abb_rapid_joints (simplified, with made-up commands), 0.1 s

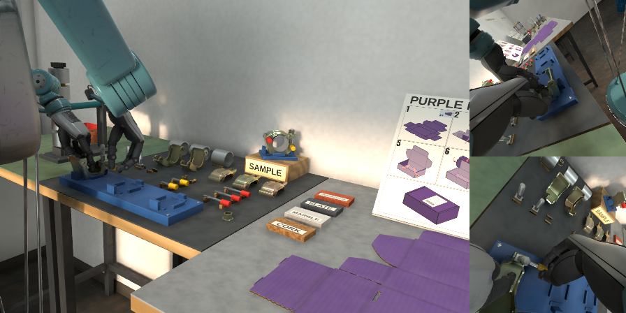R joints 43 -2 -63 73 21 -101 76, 395 13 52, -47 2 -88, 83 -35 -44, 4, tips 14 38 124, 21 62 126, 4 52 125. L joints 45 48 -80 102 71 -36 -30, 362 131 36, 1 -1 -100, -24 97 -1, 0, tips 33 -78 95, 29 -111 121, 5 -40 64. Torso joints 401. Base. Camera -207 -750 335, 80 55 -25, 58 -82 6
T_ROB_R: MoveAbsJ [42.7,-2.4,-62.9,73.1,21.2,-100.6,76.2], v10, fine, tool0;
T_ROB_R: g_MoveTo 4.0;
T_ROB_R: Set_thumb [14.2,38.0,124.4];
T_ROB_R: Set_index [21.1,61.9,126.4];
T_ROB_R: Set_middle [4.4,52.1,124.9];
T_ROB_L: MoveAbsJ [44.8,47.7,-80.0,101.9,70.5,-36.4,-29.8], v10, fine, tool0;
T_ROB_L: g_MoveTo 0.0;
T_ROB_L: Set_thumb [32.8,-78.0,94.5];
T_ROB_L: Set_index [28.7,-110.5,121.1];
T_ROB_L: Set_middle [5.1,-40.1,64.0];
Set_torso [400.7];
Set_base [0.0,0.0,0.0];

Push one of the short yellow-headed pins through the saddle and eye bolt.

T_ROB_R: MoveAbsJ [42.7,-2.6,-62.9,73.0,21.2,-100.5,76.2], v20, fine, tool0;
T_ROB_R: g_MoveTo 0.0;
T_ROB_R: Set_thumb [16.2,50.0,120.4];
T_ROB_R: Set_index [21.1,52.9,123.4];
T_ROB_R: Set_middle [3.7,53.6,124.3];
T_ROB_L: MoveAbsJ [44.8,47.3,-80.2,101.7,69.0,-37.2,-28.5], v30, fine, tool0;
T_ROB_L: Set_thumb [33.4,-78.5,94.4];
T_ROB_L: Set_index [29.1,-110.4,121.6];
T_ROB_L: Set_middle [5.1,-39.8,64.1];
